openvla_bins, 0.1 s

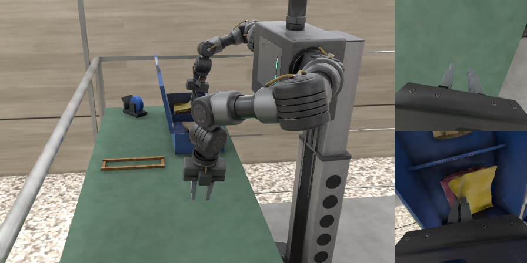R -24 -148 2054, -24 88 41, -96 -16 -23, 4. L 8 179 1117, -9 81 58, 99 3 11, 30. Base. Camera 786, 0 -91 -41

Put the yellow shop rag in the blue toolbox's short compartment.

129 130 129 128 128 128 15 128 128 128 128 128 128 69 128 128 128
